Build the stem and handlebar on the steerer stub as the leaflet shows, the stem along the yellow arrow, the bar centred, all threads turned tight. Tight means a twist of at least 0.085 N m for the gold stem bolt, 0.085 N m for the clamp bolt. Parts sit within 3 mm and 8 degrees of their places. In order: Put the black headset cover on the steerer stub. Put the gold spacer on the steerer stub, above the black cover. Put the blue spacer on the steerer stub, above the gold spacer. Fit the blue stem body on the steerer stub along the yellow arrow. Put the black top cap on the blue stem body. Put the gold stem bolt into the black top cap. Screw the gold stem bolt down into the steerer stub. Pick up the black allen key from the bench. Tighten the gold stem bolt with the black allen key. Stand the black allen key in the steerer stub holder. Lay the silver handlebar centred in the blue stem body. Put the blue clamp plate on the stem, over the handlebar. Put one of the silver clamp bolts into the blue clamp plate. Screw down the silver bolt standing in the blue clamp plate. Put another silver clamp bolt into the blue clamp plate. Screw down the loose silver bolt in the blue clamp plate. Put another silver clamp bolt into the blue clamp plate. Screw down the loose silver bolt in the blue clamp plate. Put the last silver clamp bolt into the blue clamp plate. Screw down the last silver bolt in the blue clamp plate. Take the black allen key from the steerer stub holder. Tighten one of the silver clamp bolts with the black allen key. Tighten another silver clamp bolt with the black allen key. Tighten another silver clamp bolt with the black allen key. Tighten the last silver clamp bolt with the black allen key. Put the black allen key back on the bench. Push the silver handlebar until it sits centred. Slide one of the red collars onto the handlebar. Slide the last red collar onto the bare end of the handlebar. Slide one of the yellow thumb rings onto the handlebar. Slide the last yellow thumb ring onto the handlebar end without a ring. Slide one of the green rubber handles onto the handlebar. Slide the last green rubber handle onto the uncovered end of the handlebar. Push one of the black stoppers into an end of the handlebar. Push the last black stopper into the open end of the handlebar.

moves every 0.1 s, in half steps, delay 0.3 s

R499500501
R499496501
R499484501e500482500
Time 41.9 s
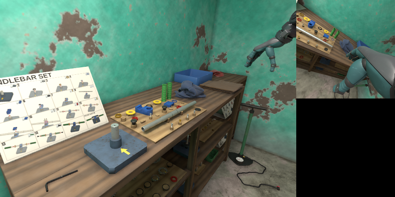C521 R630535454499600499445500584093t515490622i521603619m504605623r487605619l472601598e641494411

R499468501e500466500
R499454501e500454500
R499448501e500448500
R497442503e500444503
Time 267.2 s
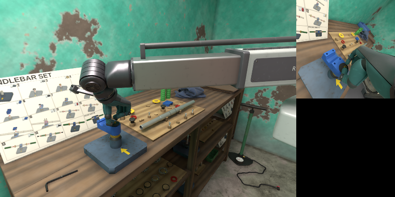C521 R472577389501600499534500594000t518534604i519562605m506535584r491532578l482532570e491524364

R501498504500400503500
R500500506500400503500
R498500504499398501500
R498498504497398503500
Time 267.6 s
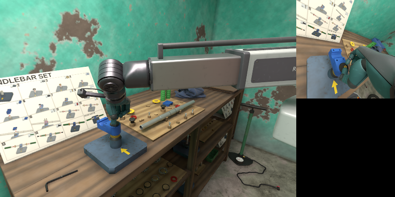C521 R472577389502600499476501597000t518534604i519562605m507536586r491532578l481532571e509524367

R498498504498400504500
R498498504498400504500
R498498504497400503500
R498498504497400503500
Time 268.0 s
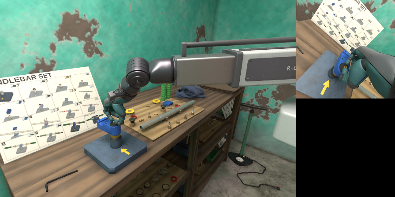C521 R471578389502600499415503553000t518534604i519562605m507536587r491532578l481532571e522524380

R497498506497400503500
R496496504496400501500
R497496503497398500500
R499498501497398500500
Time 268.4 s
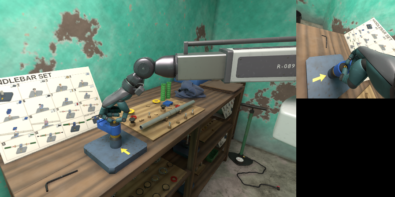C521 R471578389502600500402502480000t517534604i519562605m507536587r491532578l481532571e520524397

R499498501497406500500
R499498501497442500500
R500498503496478498500
hold
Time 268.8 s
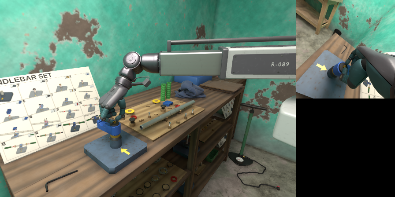C521 R470577389501600500443501418000t517534604i519562605m507536587r491532578l481532571e505524409

hold
R500500503t500501500i500498499
Rt500505501i500495499
hold
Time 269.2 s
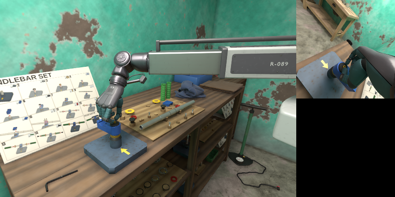C521 R470577389501600499458499409000t517534604i519562605m507536587r491532578l481532571e502524411

Rt500504500i501496499
Rt500499500i501495499
Rt500497499i500498499
Rt500500498i500499499m500500499r500499498l501500499
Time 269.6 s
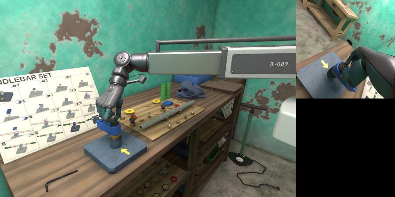C521 R470577389501600498458499409000t517538605i519557604m507536587r491532578l481532571e502525411

Rt501503497i501497498m500498496r500499496l502499496
R501500501500508500500t501506498i501496498
R503500503500544500500m500498496r500499496l502500496
R503500503500580500500m500498496r500499496l502500496
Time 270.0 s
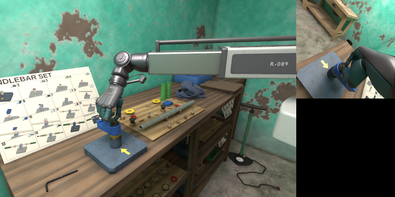C521 R470577389501600498458499409000t517537603i519555603m507536586r491531578l482532570e502525411

R503500503500596500500m500498496r500499496l502500496
R503500503501600501500m500499496r500499496l501499496
R504500502501602501500m500499496r500499496l500499496
R504500499501602501500m500499496r500499496
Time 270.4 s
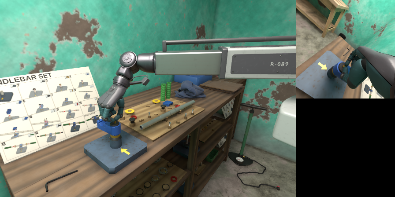C521 R470577390502600498425500433000t517538604i520555603m507534581r491530573l483531564e514524405

R503500497503600500500m500499496r500499496l500500497
R501500499503600500500t502504497m500499496r500499496
R501500499501600501500
R500500497501602501500m500500497r500500496l501501499
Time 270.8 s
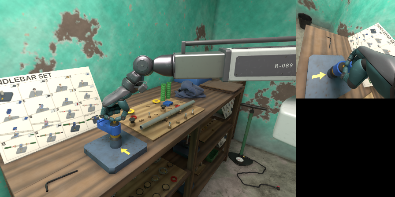C521 R471577390502600498400502504000t517538604i520555603m507532576r492529569l483530560e523524389

R499500499503602500500
R499500499503600500500
R497500500501600499500m500501498r500501497
R497500500501602499500
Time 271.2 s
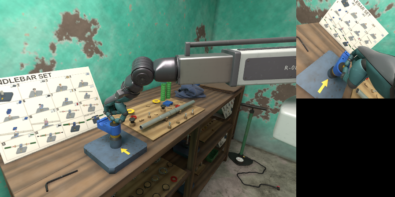C521 R472577390501600498431502572000t517538604i520555603m507532572r492528566l483531557e517524372

R497500500503602497500
R497500500502594496500t501503498i500497498r500500499
R496500501500558497500t500501499i500499499l500500501
Rt500499500i501500500m500500501r500500501l500500501
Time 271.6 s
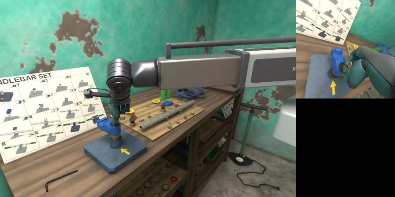C521 R472577389500600499500501600000t517538604i520555603m507533570r492529564l483531556e498524364

R500498503500504500500i501500500l501500500
Rt500498500i500501500l501500500
Rt500497500i499504501m500500504r500500502l500500502
Rt500495500i498506501m500502508r499500503l499500506
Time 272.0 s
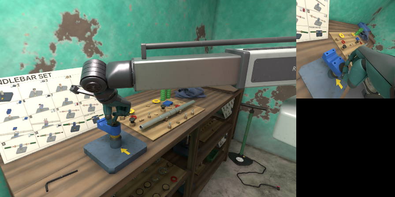C521 R472577389501600499534500594000t517538604i520555603m507533570r492529565l483531557e490525364

Rt500497500m500502509l499501510
Rt500499500m500501506r499502508l499500506
Rm500501503
R500500503499494499500m500501503r500502506l500500505
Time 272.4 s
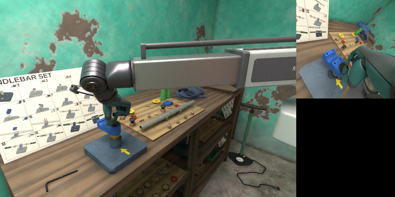C521 R472577389501600500534500594000t517534603i519560604m507533576r492529568l483531560e490524364

R501500504499458499500m500501503r500501504l500501506
R503500506499420501500m500501503
R503498506500402503500m499501503
R503498506500400503500m499501503
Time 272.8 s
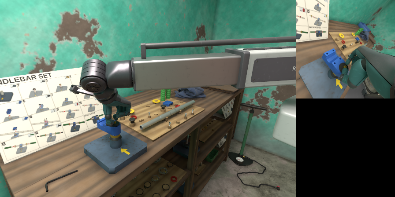C521 R471577389501600499529500596000t517534603i518562604m507535581r491531576l482531567e494524364

R500500506499400501500
R500500506499398501500m500501502
R500498506500398503500m500501502
R500498506498400504500
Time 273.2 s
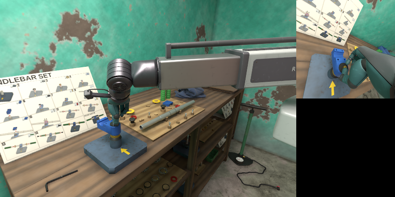C521 R472578389502600499458502591000t517534603i518562604m506536585r491531578l482532570e513524370

R497498506497400503500m500500501
R496498507497400503500
R496498507497400503500
R496498504497400503500
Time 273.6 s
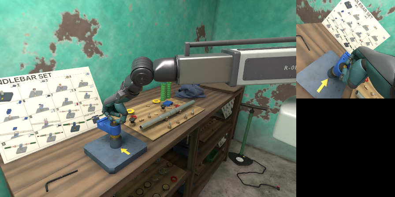C521 R471578390502600499407503536000t517534603i518562604m506536586r491531578l482532570e523524385

R494498503497398503500
R494498503496398501500
R494498500497400500500
R496498498497406500500
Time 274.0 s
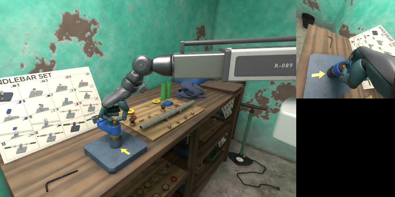C521 R470577390502600500408501462000t517534603i518562604m506536587r491531578l482532570e517524402

R499498501497440500500
hold
hold
R500500503499500499500
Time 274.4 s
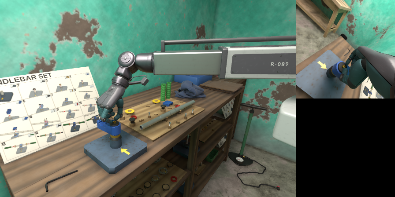C521 R469577389500600500449500414000t517534603i518562604m506536587r491531578l482532570e504524410

hold
R503500500
R507500499t500501501i500498500
Rt501505500i501495499
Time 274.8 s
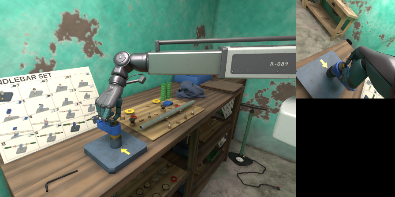C521 R469577390501600499458499409000t517534603i518562604m506536587r491531578l482532570e502525411

R503498500
R501498501t500504500i501495499
Rt500501500i501495499
Rt500498500i500499500
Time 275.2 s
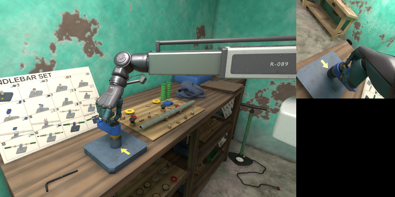C521 R470577389501600499458499409000t517535604i519560604m506536587r491531578l482532570e502525411

Rt500500498i500499499m500500499r500500498l501500500
Rt501505497i501495497m500498496r500499496l501499497
R500500503500506500500i501495497l502499496
R501500504500542500500m500498496r500499496
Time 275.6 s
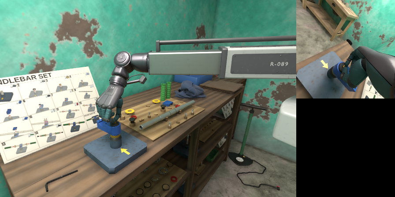C521 R470577389501600499458499409000t518536604i520555603m506536587r491531578l482532570e502525411

R503500503500580500500t500505498m500498496r500499496l502500496
R506500503500598500500m500498496r500499496l501500496
R504500502500600500500m500499496r500499496l501499496
R504500502500600500500m501499496r500499496l501499496
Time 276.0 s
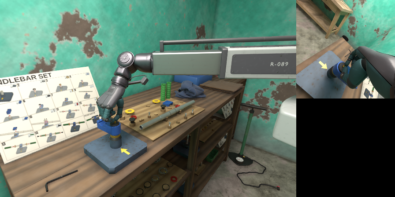C521 R470577390501600499432500427000t518538604i520554603m506534582r492530574l483531565e510524408

R503500500501600501500m501499496r500499496
R503500500501600501500m500499496r500499496l500500498
R501500499503600500500m500499496r500499496l500501498
R501502499503602500500
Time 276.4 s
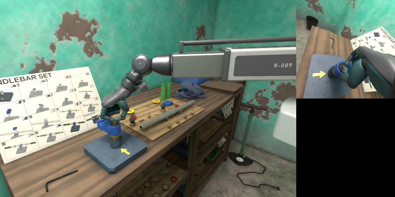C521 R471577390502600498400502494000t517538604i520554603m507532577r492529570l484530560e522524393

R501502499503602500500m500500497r500500496l500501499
R499500499503600500500
R499500499503600500500
R499500499501602499500m500501498r500501498l501500500
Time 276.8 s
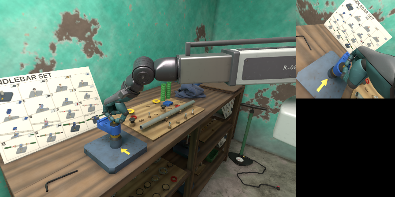C521 R472578390501600498424502565000t517538604i520555603m507531573r492528566l483531557e520524376

R499500499501602499500
R497500500503600497500
R497500500500594497500t501503498i500496498
R497500500500558497500t500501499i500499499r500500499
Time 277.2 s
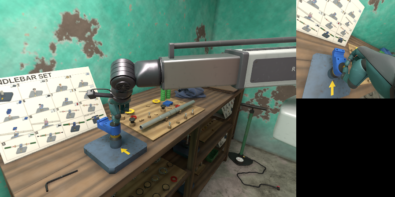C521 R472578389500600499490501600000t516538604i520555603m507532570r492529565l483531557e504524365

R499500501500520497500t500499500i501500500m500500501r500499500l500500501
Ri500501500l500500501
Rt500498500i500501500l500500501
Rt500498500l500500499
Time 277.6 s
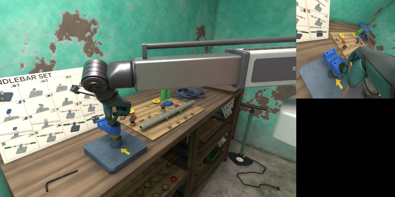C521 R472578389501600499534500594000t516538604i520555603m507533570r492529565l483531557e491525364

Rt500496501i500503501r500501500l500500499
Rt500496501i500504501l501500500
Rt500498500i499505501m500500503r500501502l500500502
Rm500502508r499501505l500500509
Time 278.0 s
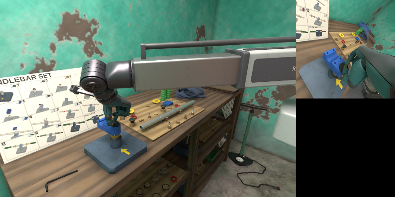C521 R472578389501600499534500594000t516535604i520557604m507532571r492528565l483531556e490525364

R500500503500494500500t501501499m500502511r499501505l499500506
R501500504500458500500t501501500m499502511l499501509
R500500506499420501500m499501506r500501503l500501506
R503498506499404501500m500501503r500501503l500501505
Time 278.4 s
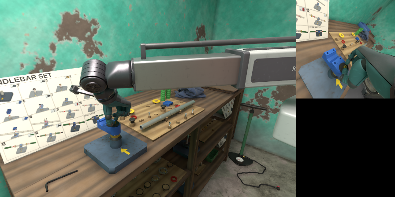C521 R472578389501600499532500595000t517533604i519562605m507534578r492529570l483530562e491525364

R501498504499400501500m500501503r500501503
R500498506500398503500m500501503r499501503l500501502
R498500504500398503500m500501502l500501502
R498500504499400501500m500501501r500500502l500501502
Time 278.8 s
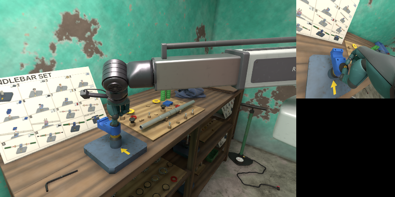C521 R471578389502600499467502594000t517534604i519562605m506535584r492531574l482531567e508524367

R498498504497400503500r500500502l501501502
R498498504497400503500
R500498506497400503500
R498498504497400503500
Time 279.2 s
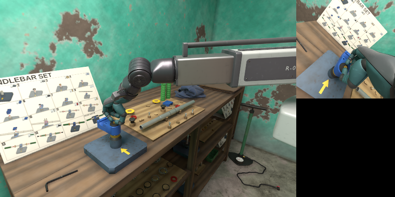C521 R471578389503600499411503545000t517534604i519562605m506536587r491531577l481532569e521524380

R497496503497398503500
R497496503497398503500
R497498503496400501500
R497498503494400500500
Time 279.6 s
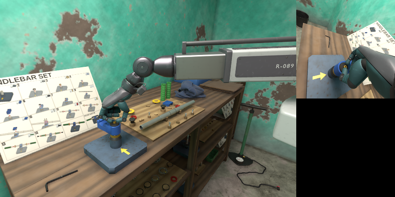C521 R471578389502600500404502471000t517534604i519562605m506536587r491531578l482533570e520524397

R499498501496406498500
R499498501497440500500
hold
hold
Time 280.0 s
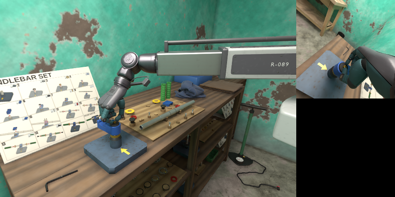C521 R470577389501600500449500414000t517534604i519562605m506536587r491531578l482533570e505525409

hold
Rt500502500i500498500
Rt500505500i500495499
hold
Ri501495499
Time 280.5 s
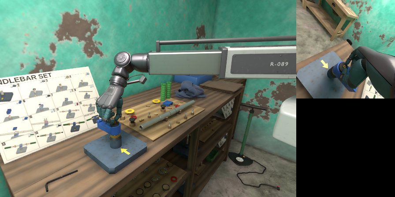C521 R470577389501600499457499410000t517534604i519561605m506536587r491531578l482533570e502525411

Rt500497500i501495499
Rt500498499i500499499
Rt501502498i501497498m500499498r500499497l501499499
Rt501506497i501496497m500498496r500499496l501499496
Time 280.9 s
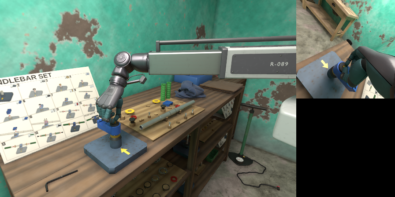C521 R470577389501600499457499410000t517537605i520555604m506536587r491531578l482533570e502525411

R501498504500506500500m500498496r500499496l502499496
R503500503500542500500m500498496r500499496l502499496
R503500503500580500500i500495497m500498496r500499496l502500496
R503500503500596500500m500499496r500499496l501499496
R503500503500600500500i501495497m500499496r500499496l501499496
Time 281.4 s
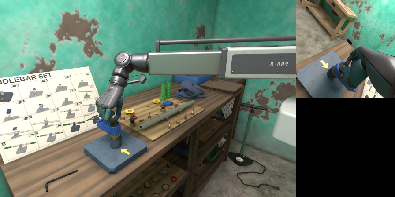C521 R470577389501600499452500412000t518538604i520555603m506534583r491530575l483531566e506525410

R504500502501602501500m500499496r500499496l500499496
R503500500501602501500t500505497m500499496r500499496
R501500499501600501500m500499496r500499496
R501500499503600500500m500499496r500500496l500501498
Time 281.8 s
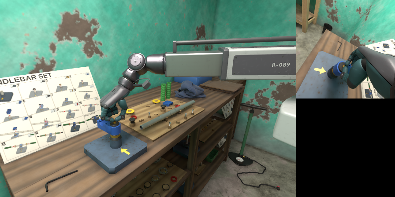C521 R470577390502600498406501466000t518538604i520554603m507533578r492529571l484530561e520524397

R501500499503600500500
R501500499503600500500m500500497r500500496
R499500499503602500500
R499500499503602500500
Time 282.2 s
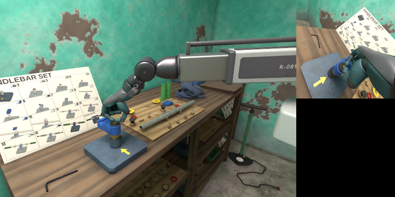C521 R471578390502600498409503541000t517538604i520555603m507531573r492528567l483530558e522524380

R499500499501600499500m500501498r500501497
R499500499501600499500
R497500500501602499500
R497500500500594497500t501503498i500496498r500500499
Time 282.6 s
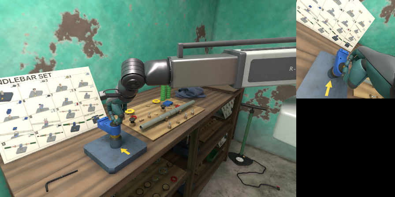C521 R472578389500600498462502593000t517538604i520555603m507532571r492528565l483531557e508524367

R497500500500558497500t500501499i500499499r500499500
R497500503500520497500t500499500i501500500m500500501l501500500
Ri500501500l501500500
Rt500498500l500501500
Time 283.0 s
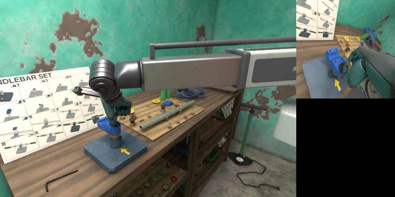C521 R472578389500600499531501595000t517538604i519555603m507532570r492529564l483531556e491525364

Ri499502500r500501500l499500500
Rt501495502i499506501m500500503r500500503l500499505
Rt501497500m500502511r499502507l500500506
Rm500501508r499501507l500501507
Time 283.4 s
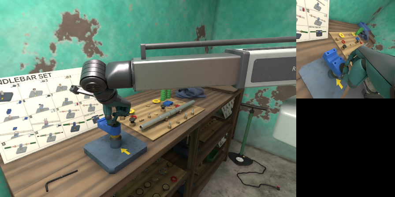C521 R471578389501600499534500594000t516537604i519556603m507532570r492528564l483531556e490525364

Rl500501505
R501500501500494500500t500501500m500501506r500501503l500500506
R501500504500458500500r500501503l500500505
R501500504499420501500r500501503l500501506
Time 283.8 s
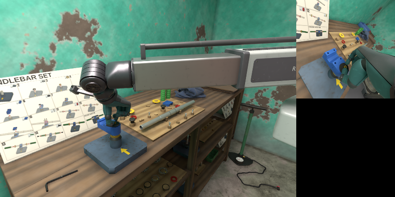C521 R472578389501600499534500594000t517533604i519562605m507533579r492530571l482531563e490525364

R503498506499404501500m500501503r500501503l500501503
R503498506499400501500m499501502r500501503l500501502
R501498507500398503500m499501502l500501502
R500498506500398503500m500502501
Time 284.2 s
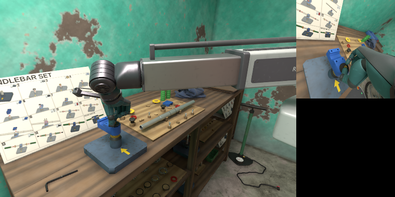C521 R472578389502600499495501600000t517534604i519562605m507534584r492531576l482531568e504525365

R500498506499400501500m500501501
R500500506497400503500
R497498506497400503500
R496498507497400503500
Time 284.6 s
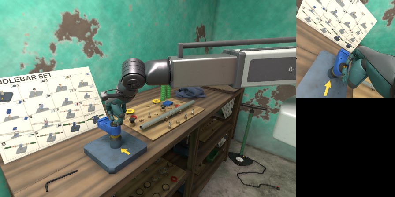C521 R471578390503600499427503568000t517534604i519562605m506536586r492532578l482532570e520524376

R496498507497400503500
R496498504497400503500
R494496503497398503500
R494498503496398501500
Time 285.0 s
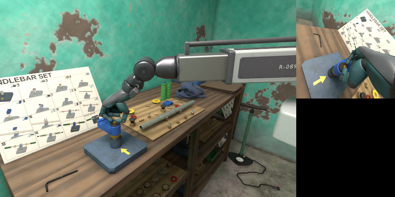C521 R471578390503600500400503499000t517534604i519562605m506536587r492532579l482532570e522524394

R494498500494400500500
R494498500496406501500
R497498503497440500500
R500498503
